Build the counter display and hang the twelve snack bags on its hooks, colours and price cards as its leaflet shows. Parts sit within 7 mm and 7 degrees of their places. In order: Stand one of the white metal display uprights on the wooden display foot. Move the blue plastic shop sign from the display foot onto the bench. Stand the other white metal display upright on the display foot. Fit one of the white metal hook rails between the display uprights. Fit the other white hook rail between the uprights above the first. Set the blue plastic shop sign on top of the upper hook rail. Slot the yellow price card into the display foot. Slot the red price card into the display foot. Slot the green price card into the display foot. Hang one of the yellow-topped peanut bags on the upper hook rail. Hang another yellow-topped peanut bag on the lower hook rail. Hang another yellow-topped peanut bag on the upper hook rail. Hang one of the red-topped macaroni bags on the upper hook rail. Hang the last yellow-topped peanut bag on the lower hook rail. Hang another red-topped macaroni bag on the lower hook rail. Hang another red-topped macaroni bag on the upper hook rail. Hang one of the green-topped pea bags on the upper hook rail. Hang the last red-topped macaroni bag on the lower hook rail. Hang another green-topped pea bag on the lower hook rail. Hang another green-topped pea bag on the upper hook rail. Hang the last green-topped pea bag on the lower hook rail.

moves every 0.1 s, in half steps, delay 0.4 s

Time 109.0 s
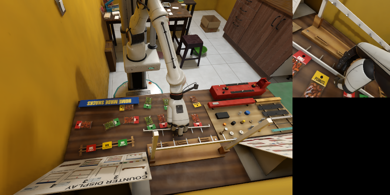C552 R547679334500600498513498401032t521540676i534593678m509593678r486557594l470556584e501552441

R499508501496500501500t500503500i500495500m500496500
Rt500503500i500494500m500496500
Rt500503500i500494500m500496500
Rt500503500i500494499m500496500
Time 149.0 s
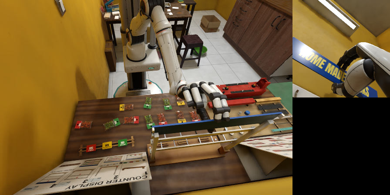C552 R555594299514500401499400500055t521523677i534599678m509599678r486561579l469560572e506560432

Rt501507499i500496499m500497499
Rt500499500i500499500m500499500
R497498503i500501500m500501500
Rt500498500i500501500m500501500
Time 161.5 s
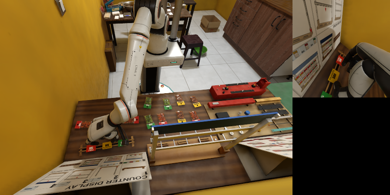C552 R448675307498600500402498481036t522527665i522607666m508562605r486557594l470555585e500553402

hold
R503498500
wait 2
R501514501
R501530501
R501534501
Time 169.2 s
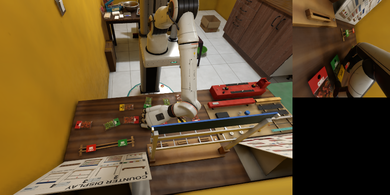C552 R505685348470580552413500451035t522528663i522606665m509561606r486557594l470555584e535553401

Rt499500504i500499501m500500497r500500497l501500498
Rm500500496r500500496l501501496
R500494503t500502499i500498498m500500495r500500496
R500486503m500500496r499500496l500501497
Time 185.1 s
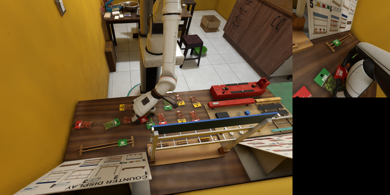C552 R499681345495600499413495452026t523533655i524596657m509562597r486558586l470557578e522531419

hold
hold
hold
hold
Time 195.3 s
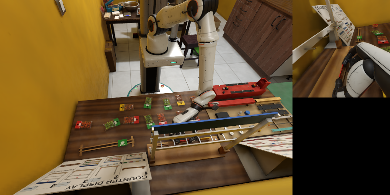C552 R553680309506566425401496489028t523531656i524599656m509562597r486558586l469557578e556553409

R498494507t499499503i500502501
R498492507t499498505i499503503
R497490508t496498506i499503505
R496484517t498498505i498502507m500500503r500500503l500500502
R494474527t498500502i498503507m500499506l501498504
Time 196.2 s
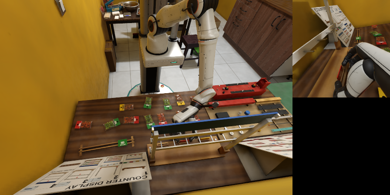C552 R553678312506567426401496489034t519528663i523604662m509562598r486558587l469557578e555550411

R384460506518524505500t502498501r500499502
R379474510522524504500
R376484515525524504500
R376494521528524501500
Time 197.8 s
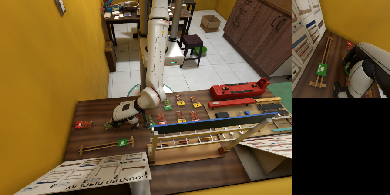C552 R471672324498600492400498505037t522526665i521606667m509561606r486557594l470555584e512540409

hold
hold
R501496501497500500500
R501500501
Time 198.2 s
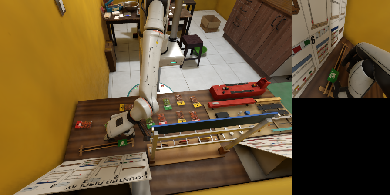C552 R468675311498600501402498481037t522526665i521606667m509561606r486557594l470555584e510548403

R501514499
R503530497499498501500
R503532497
R501526501
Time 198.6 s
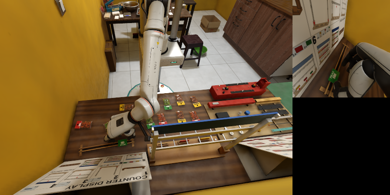C552 R469675311498600499402497480037t522526665i521606667m509561606r486557594l470555584e510547404

R500518503
R500514503
hold
R500500500
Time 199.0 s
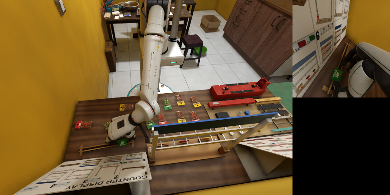C552 R469680310497600499402497479037t522526665i521606667m509561606r486557594l470555584e510550401

R500500500500500500500
hold
R500500503
Rt501503496i501498495
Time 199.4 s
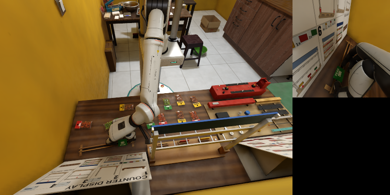C552 R469684310497600499402497479036t521526665i521606667m509561606r486557594l470555584e510552400

R500504503t502505491i502496491
R501508501t502505491i502496491
R500508500t501504494i501496495
R500508500t501503498i501495498
R500506503t500503500i500495500
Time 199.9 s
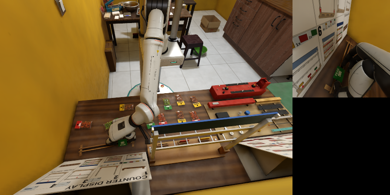C552 R469684310497600499402497479035t522527664i522605665m509561606r486557594l470555584e510552400

R500504503i500495500
Rt499498502i500500501
Rt500500501i500499499m500500497r500501498l500501498
Rt500501500m500500496r500500496l501501497
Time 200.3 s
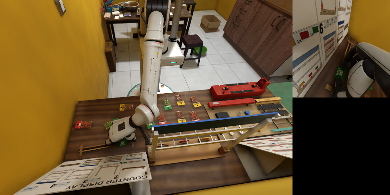C552 R469686310497600499402497479026t523533654i524599656m509561606r486557594l470555584e510554399

Rt501503498i501496499m500500495r500500496l501501496
R500494503m500500496r499500496l501501497
R500488503m500500496r499501497l500501497
R501478501m500501497r500501497
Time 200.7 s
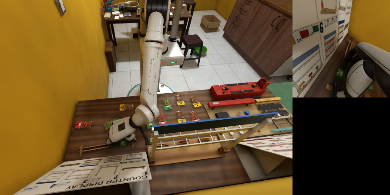C552 R469686310497600499402497479025t523533656i524597656m509562604r486557592l470556583e510554399

R500470506r500501498
R493466522501502499500
R487468545506504497500
R485482573509504498500
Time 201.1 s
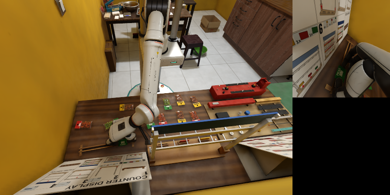C552 R469685310497600499402497479026t524533655i524597657m509562598r486558587l470557579e510553400

R491496592511502498500
R516498591509498498500
R542490578504490499500
R569480559501482501500
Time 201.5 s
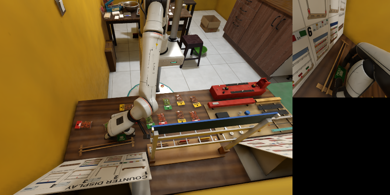C552 R467679317498600501402498481026t524532655i524597657m509563597r486558586l470557578e509547404

R587474540499478501500
R599476523497476500500
R601484519494474500500
R599498526494474500500
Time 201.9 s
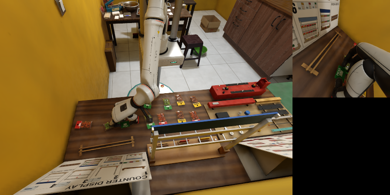C552 R472677335499600505403500476026t524533655i524597657m509563597r486558586l470557578e510537412

R588516534496476498500
R559540535497482497500
R530558533
R510550520502498496500
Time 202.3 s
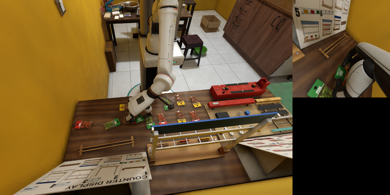C552 R494673341496600500409497458026t524532655i524597657m509563597r486558586l470557578e520529421

R504530507500498497500
hold
R500502503
hold
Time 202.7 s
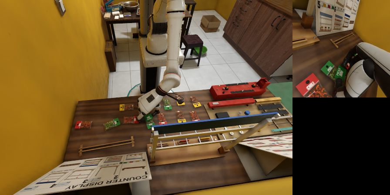C552 R504681347497600498414496450026t524532655i524597657m509563597r486558586l470557578e525529421

hold
R499500501t500502500i500497499
Rt500501500i500499500
Rt500499500i500501500
R499498501t500498500i500502500
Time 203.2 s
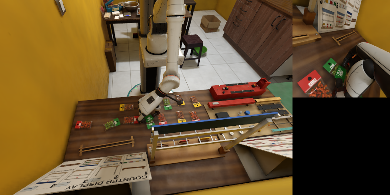C552 R505685348498600498414497449026t524532655i524597657m509563597r486558586l470557578e526531419

R500496500508500503500t500497500i500503500
R500496497517502509500t499496505i499506504m500500503r500500502l500499502
R503498494526502514500t496497507i498506507m500499505r500500503l500498503
R506500495533502516500i498505507m500499506l501498504
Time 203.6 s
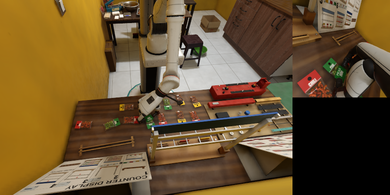C552 R505685348498600498414497449026t524533655i524596657m509563597r486558586l470557578e526531419

R506500495537500517500t499500503m500500505r500500503l501500502
R505502493539500519500r500500503l501500503
R505502493539502519500r500500503
R504502496536502519500t501499501l500500502
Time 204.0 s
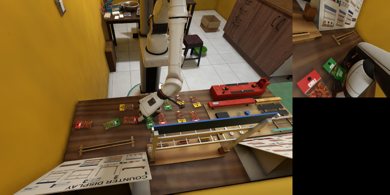C552 R505685348492599510414498449034t522528659i523603661m509562600r486558588l469556580e527533416

R506502497530500516500r500499502
R503502497525500513500
R500502500514500506500
R499500501504500502500
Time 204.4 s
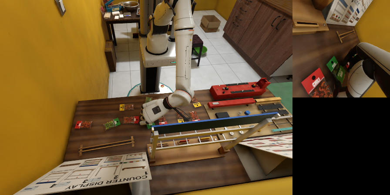C552 R505685348478591537413499450034t521528662i522605665m509562605r486558592l470555584e532543407

hold
hold
R498504504t501503495i501498495
R497508508500498500500t501505491i501496491
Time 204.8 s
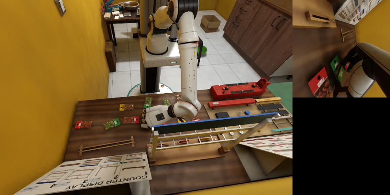C552 R506685348471580552413500451035t522527663i522605665m509562605r486557594l470555585e535553401

R497508508t501505492i501496493
Rt501503496i501496497
R499500501t500499503i500499500
Rt499500504i500498500m500500498r500500497l501500498
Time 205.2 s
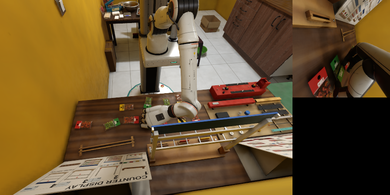C552 R505685348470580552413500451034t522528662i522604663m509562605r486557594l470555585e535553401

R499494501i500499500m500500495r500500496l501500496
R499486501t500503498i500498499r500500496
R499476501t501503497m500500496r500501496l500501497
R500470500m500500497l500501497
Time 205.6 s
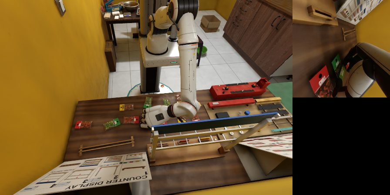C552 R505687349470580552414500450029t523532656i523601657m509562605r486557594l470555585e535553401

R500466497492502500500r499501497
R500464492482504501500m500500498
R501474483473508500500
R501490477467508500500
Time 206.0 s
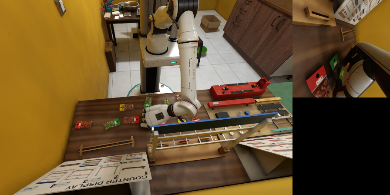C552 R505684349470580552414500450028t523532657i523600656m509562600r486557589l470556580e535551402

R503498473465508500500
R507498475465508497500
R508496473463508495500
R510494472462506494500
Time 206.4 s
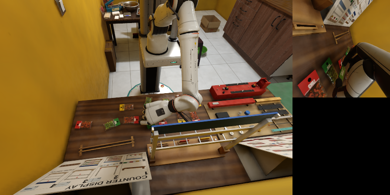C552 R505678346472586542412494453028t523532656i523600656m509562597r486558586l470557578e534545406

R511494474464506493500
R513494472464506490500
R514492471465506488500
R514490474467506487500
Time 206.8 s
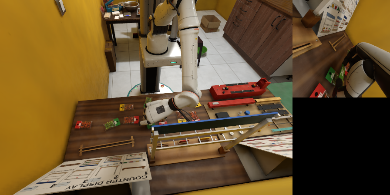C552 R507678340475594522409486461028t523532656i523600656m509562597r486558586l469557578e534542409

R515488472465506486500
R518488475465506483500
R520486474467506481500
R520486474467506481500
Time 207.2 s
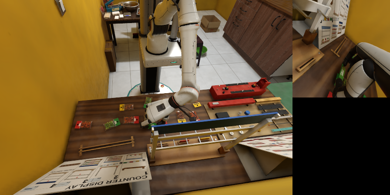C552 R511677331484598494406483471028t523532656i523600656m509562597r486558586l469557578e534539412

R520486477468506480500
R520486477470506479500
R517486477471506477500
R517488474470506476500
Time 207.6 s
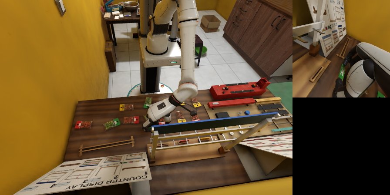C552 R516674323495595470403489479028t523532656i523600656m509562597r486558586l469557578e534536414

R514494468471506475500
R510504461474506478500
R505520458481504485500
R502530463489502491500
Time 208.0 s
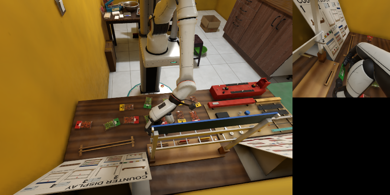C552 R521671316508586449401501485028t523532656i523600656m509562597r486558586l469557578e533534416

R500520479
R499504496497500500500
hold
hold
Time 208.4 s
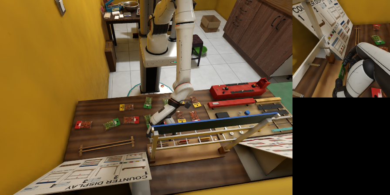C552 R525672307519573434402514488028t523532656i523600656m509562597r486558586l469557578e532538412

R497500503497504503500
R497500506496506504500
R500504503497504503500
R500510500
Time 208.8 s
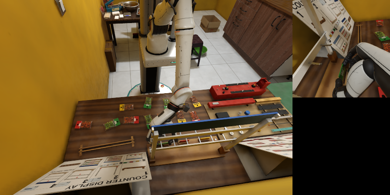C552 R525675304520571432402516488028t523532656i523600656m509562597r486558586l469557578e532541410

R504510502
R510504505
R514498506
R515498505
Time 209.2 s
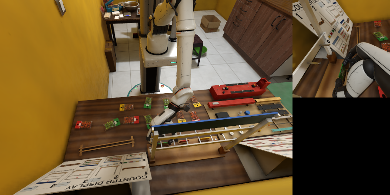C552 R524675304516570430401513490028t523532656i523600656m509562597r486558586l469557578e534542409

R514500503
R513500505
R501500504
R490500501
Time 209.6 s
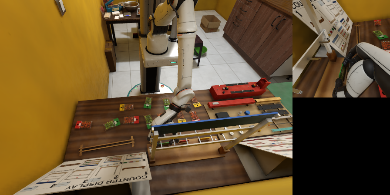C552 R526677305516570430401513490028t523532656i523600656m509562597r486558586l469557578e535543408

R482500501
R483500502
R483498502
R484498501
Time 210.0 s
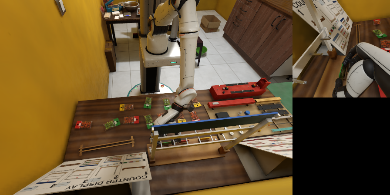C552 R529677305516570430401513491028t523532656i523600656m509562597r486558586l469557578e536543409

R490500501
R494502503
hold
hold
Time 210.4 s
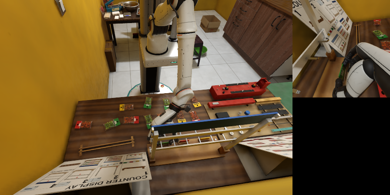C552 R525677305516570430401513490028t523532656i523600656m509562597r486558586l469557578e535543408

hold
R497500503494500500500
R497500503489500502500
R500502503487500509500
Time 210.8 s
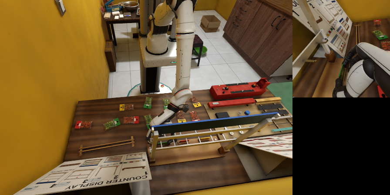C552 R524678305516570430401513490028t523532656i523600656m509562597r486558586l469557578e534543408

R503504503488500516500
R506508503491500519500
R506506503493500520500
R504506502
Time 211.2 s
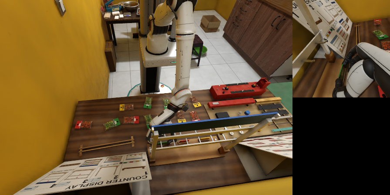C552 R524678305516567428401512490028t523532656i523600656m509562597r486558586l469557578e534544407

R501506501498502504500
hold
hold
hold
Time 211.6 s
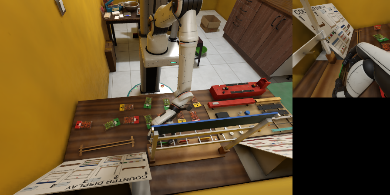C552 R524679305508564423401498489028t523532656i523600656m509562597r486558586l469557578e539549404

R498498504t500501500i500499500
R498496504t500499500i500499500
R498496504t500499502i500501500
R498494507t499499504i499502502
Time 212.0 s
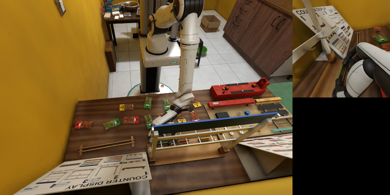C552 R524680305506563423401496490028t523532656i523600656m509562597r486558586l469557578e540551404

R500494508t501498506i499503504
R498490510t496498505i499503505
R498484518t503497503i499502505m500500501r500500501l500500501
R500476530t499500500m500500503r500500503l500499502
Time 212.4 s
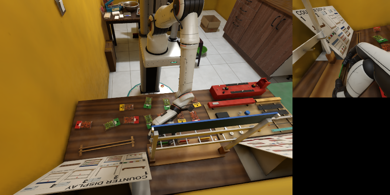C552 R524679306506563423401497490029t523531657i523600656m509562597r486558586l469557578e540551404

R513474547503500500500t500500499m500500505l501499503
R528476564507502499500t497500499m500500506r500500503l501499503
R553486579513504499500t499499500m500500505r500500503
R574500587517504501500t500499500r500500503l500500503
